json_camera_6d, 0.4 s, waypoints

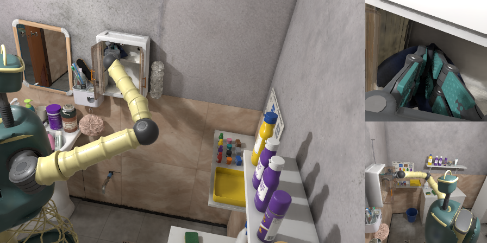R -406 -424 1688, -15 -51 85, 98 1 18, 10. Base. Camera 2110, 11 -83 -55
{"arm": {"position": [-0.406, -0.424, 1.688], "rotation": [0.096, -0.863, -0.496, 0.984, 0.007, 0.178], "gripper": 0.010}, "base": [0.000, 0.000, 0.000]}

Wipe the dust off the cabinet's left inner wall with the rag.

{"arm": {"position": [-0.397, -0.409, 1.654], "rotation": [0.190, -0.824, -0.533, 0.973, 0.086, 0.215], "gripper": 0.006}, "base": [0.000, 0.000, 0.000]}
